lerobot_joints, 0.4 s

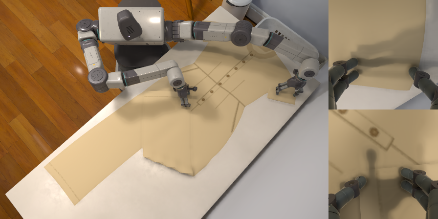R joints 126 -13 -86 91 84 -75 113, 520 314 21, 12 34 -93, 99 -13 8, 57, tips 0 -37 145, 12 37 146, -12 37 146. L joints 0 115 -42 32 -6 81 10, 483 889 18, 16 -6 -98, 17 98 -3, 84, tips 0 52 145, 12 -49 146, -12 -49 147. Torso joints 21. Camera 1018 182 1351, -31 0 -95, 0 100 0
{"right_j1.pos": 125.5, "right_j2.pos": -12.9, "right_j3.pos": -86.1, "right_j4.pos": 91.4, "right_j5.pos": 84.1, "right_j6.pos": -74.8, "right_j7.pos": 112.8, "right_grip.pos": 45, "right_thumb_x.pos": 0.0, "right_thumb_y.pos": -37.2, "right_thumb_z.pos": 144.9, "right_index_x.pos": 11.5, "right_index_y.pos": 36.9, "right_index_z.pos": 146.3, "right_middle_x.pos": -11.5, "right_middle_y.pos": 37.3, "right_middle_z.pos": 146.3, "left_j1.pos": 0.1, "left_j2.pos": 115.3, "left_j3.pos": -41.6, "left_j4.pos": 32.3, "left_j5.pos": -5.8, "left_j6.pos": 80.7, "left_j7.pos": 10.4, "left_grip.pos": 67, "left_thumb_x.pos": 0.0, "left_thumb_y.pos": 51.6, "left_thumb_z.pos": 145.4, "left_index_x.pos": 11.5, "left_index_y.pos": -49.5, "left_index_z.pos": 146.5, "left_middle_x.pos": -11.5, "left_middle_y.pos": -49.4, "left_middle_z.pos": 146.7, "t1.pos": 21.2}

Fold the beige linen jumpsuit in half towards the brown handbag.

{"right_j1.pos": 125.3, "right_j2.pos": -13.3, "right_j3.pos": -86.6, "right_j4.pos": 90.9, "right_j5.pos": 83.8, "right_j6.pos": -74.8, "right_j7.pos": 112.7, "right_grip.pos": 47, "right_thumb_x.pos": 0.0, "right_thumb_y.pos": -38.8, "right_thumb_z.pos": 145.7, "right_index_x.pos": 11.5, "right_index_y.pos": 37.4, "right_index_z.pos": 146.1, "right_middle_x.pos": -11.5, "right_middle_y.pos": 37.4, "right_middle_z.pos": 146.1, "left_j1.pos": -1.2, "left_j2.pos": 114.7, "left_j3.pos": -40.8, "left_j4.pos": 31.9, "left_j5.pos": -5.3, "left_j6.pos": 80.6, "left_j7.pos": 10.5, "left_grip.pos": 67, "left_thumb_x.pos": 0.0, "left_thumb_y.pos": 51.2, "left_thumb_z.pos": 145.5, "left_index_x.pos": 11.5, "left_index_y.pos": -49.6, "left_index_z.pos": 146.7, "left_middle_x.pos": -11.5, "left_middle_y.pos": -49.4, "left_middle_z.pos": 146.7, "t1.pos": 20.1}
